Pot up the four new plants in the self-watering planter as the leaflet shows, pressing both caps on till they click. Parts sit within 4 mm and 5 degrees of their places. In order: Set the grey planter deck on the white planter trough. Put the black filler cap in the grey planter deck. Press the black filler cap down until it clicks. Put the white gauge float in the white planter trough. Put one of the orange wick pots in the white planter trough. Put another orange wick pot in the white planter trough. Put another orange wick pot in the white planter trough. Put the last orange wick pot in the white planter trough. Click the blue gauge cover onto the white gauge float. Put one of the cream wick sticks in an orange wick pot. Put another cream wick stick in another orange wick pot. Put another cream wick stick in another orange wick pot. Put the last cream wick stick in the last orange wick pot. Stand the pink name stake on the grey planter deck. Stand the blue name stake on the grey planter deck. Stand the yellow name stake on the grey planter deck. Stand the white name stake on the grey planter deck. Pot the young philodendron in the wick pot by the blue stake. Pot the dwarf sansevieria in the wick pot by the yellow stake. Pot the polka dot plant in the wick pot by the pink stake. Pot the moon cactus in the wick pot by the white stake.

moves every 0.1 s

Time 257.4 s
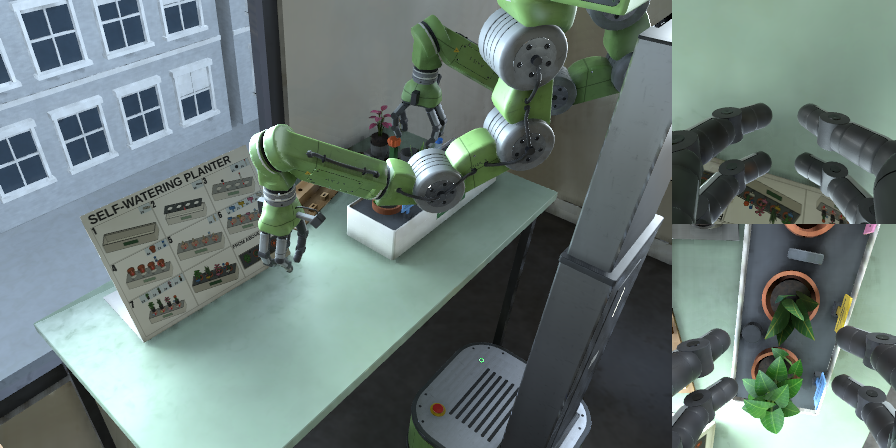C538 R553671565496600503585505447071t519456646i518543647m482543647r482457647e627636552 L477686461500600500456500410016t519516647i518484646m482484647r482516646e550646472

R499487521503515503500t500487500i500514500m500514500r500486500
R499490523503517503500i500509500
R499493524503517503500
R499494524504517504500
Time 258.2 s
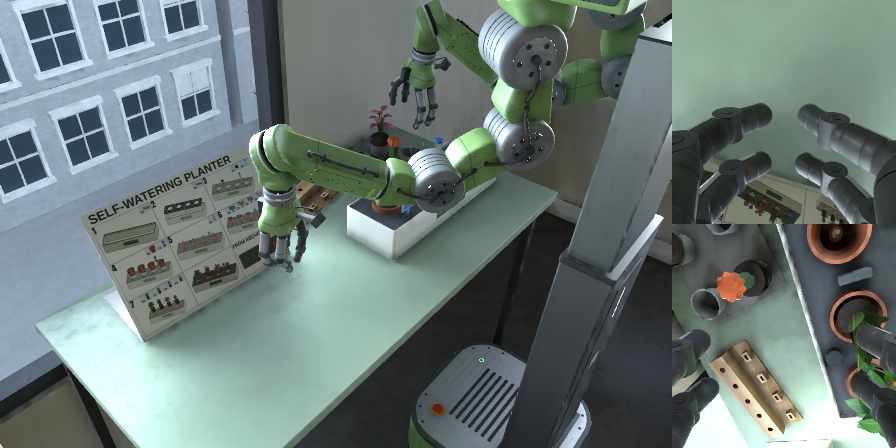C538 R550666587489598515546519413093t519445646i518555647m482555647r482445647e624637556 L477686461500600500456500410016t519516647i518484646m482484647r482516646e550646472

R499499525502517505500e498503505
R499499524502517506500
R499499525502517506500
R499499525502516507500
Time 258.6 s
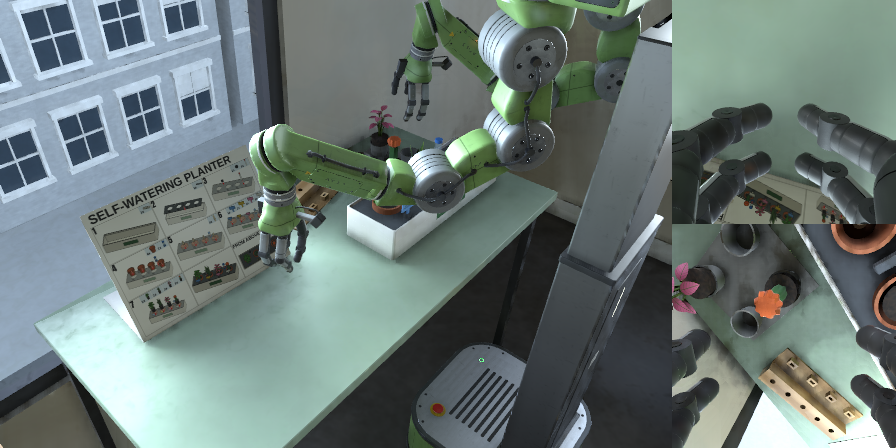C538 R549665598486597521520524405093t519445646i518555647m482555647r482445647e622639559 L477686461500600500456500410016t519516647i518484646m482484647r482516646e550646472

R499500525502516507500
R499500525502517507500
R499500524502517507500
R499501523502516507500
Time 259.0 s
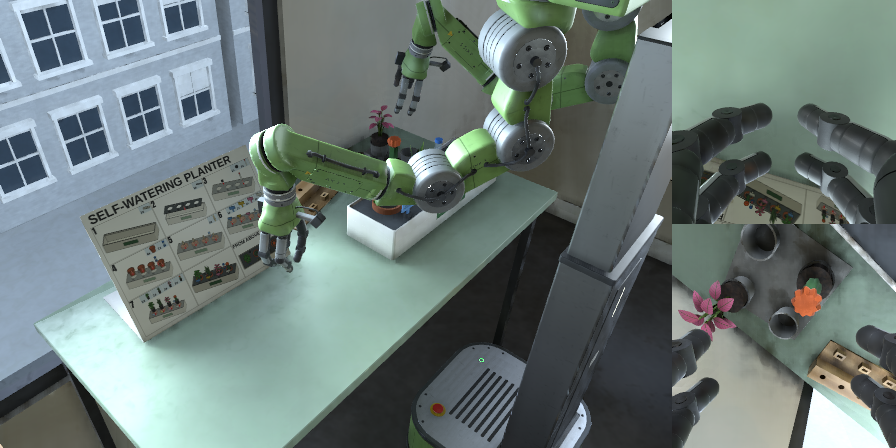C538 R548666609482594528493527404093t519445646i518555647m482555647r482445647e620643561 L477686461500600500456500410016t519516647i518484646m482484647r482516646e550646472

R499503523502516508500
R499506522501516509500
R499509520501516509500
R499511519501516508500
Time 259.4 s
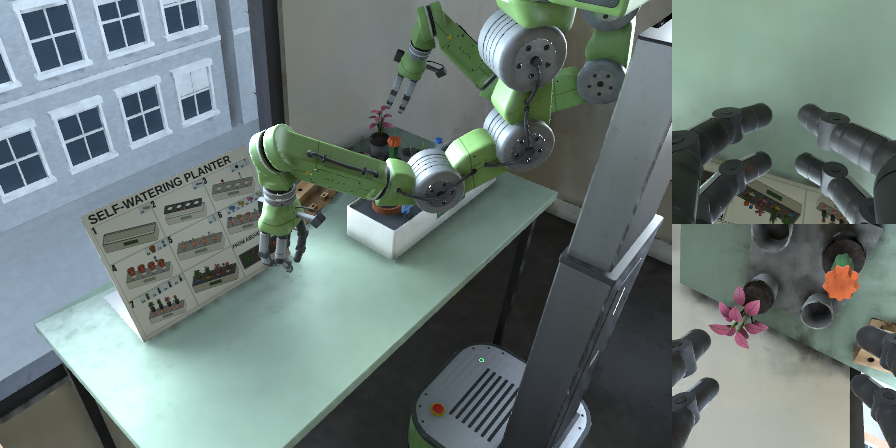C538 R546669619478591534466526409093t519445646i518555647m482555647r482445647e620647564 L477686461500600500456500410016t519516647i518484646m482484647r482516646e550646472

R500514517500516509500
R500517516500515509500
R500518515501515509500
R500519514501515510500
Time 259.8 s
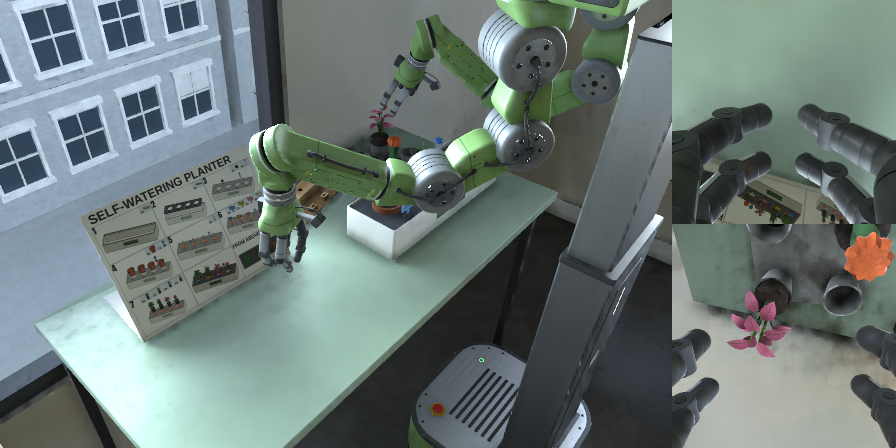C538 R545677626475588540443520420093t519445646i518555647m482555647r482445647e621652564 L477686461500600500456500410016t519516647i518484646m482484647r482516646e550646472

R500520514500515511500
R500521514500515511500
R500522515499515510500
R500522515499514510500
